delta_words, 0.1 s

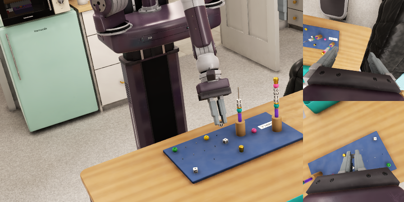R 117 649 1141, 8 85 -52, -99 0 -15, 13. L 427 429 1416, 0 100 0, 92 0 40, 94. Base. Camera 778, -6 43 90, 99 15 0

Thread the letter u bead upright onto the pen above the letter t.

R right 17 up 41 away 31 ccw 11 close 5 L right 0 tipaway 0 B500500500
